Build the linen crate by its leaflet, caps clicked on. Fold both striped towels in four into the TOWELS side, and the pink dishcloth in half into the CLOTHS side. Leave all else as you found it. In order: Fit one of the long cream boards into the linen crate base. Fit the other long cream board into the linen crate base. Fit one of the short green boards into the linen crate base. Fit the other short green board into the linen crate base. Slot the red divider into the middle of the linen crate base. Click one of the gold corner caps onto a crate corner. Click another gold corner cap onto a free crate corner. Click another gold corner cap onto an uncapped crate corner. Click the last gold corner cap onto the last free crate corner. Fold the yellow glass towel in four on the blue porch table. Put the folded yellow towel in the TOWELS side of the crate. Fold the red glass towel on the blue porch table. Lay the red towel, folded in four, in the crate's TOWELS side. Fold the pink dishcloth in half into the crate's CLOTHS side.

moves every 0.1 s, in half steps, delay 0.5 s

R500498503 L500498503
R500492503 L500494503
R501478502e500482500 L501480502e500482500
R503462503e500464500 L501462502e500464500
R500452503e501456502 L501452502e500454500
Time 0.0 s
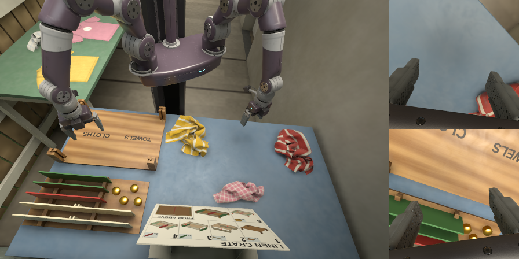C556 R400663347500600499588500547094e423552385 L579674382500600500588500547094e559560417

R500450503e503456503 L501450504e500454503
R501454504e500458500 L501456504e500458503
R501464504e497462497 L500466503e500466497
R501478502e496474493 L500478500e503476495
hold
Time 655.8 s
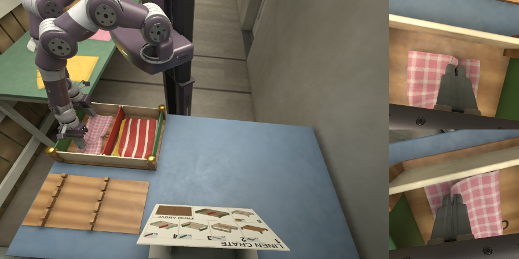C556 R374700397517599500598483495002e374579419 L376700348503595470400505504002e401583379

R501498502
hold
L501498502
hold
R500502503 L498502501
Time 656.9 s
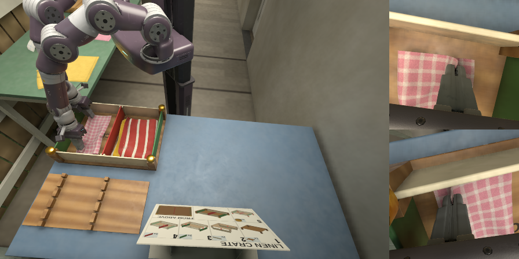C556 R371703397517599500598483495002e373582420 L373703348503596471400505505002e400586380

R498502504500500500500
R500498503 L501496502
hold
hold
L503498500
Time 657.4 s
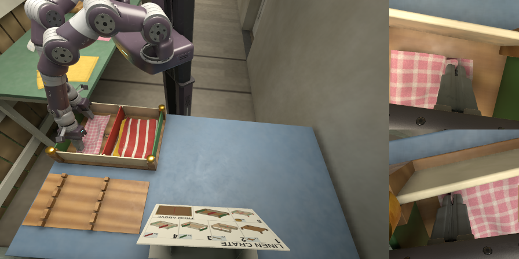C556 R370705397517598500598483495002e372584420 L372705348503595470400505505002e400588380

hold
L501498502
hold
R501498504500500500516 L501498502499500498518
R501496504 L501496502
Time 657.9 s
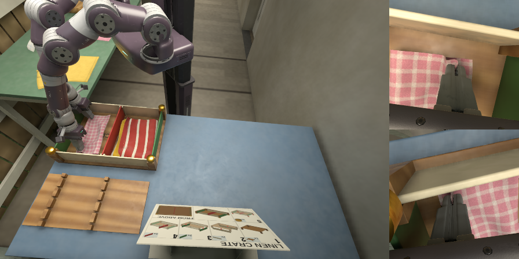C556 R370705397517598500598483495002e372584420 L372704348503596471400505505002e400588380

R501494502 L501496502502498499500
hold
L501498502500500500500
R501496502 L501496502
R501494502 L501494502
R498490501 L500488503
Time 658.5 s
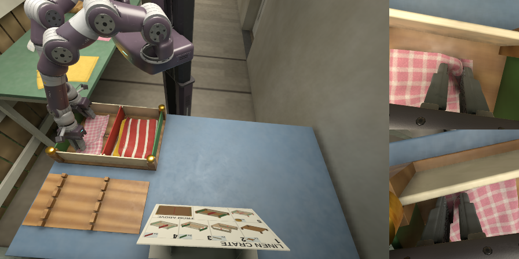C556 R370705398518598500598482495018e372584420 L372704348504595470400506505020e400588380

R498484501 L500484503
R498482501 L500484503
R500484503 L500484503
R500484503 L498484501
R500478500498500501500 L500478500
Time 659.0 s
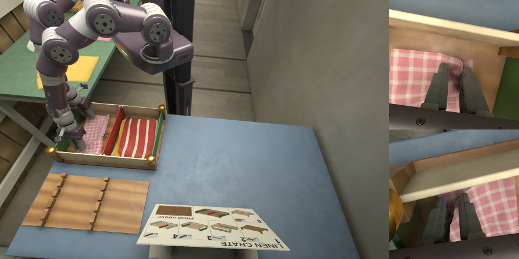C556 R370704398518598500598483495018e372583420 L372704348504596471400506504020e400587380

R504470502500500503500 L503470500503500500500
R505462503501500504500 L502462499507500502500
R505460503500500506500 L502460499508500501500
R507460502500500506500 L502458499508500501500
R507460502501500504500 L502460499507500502500
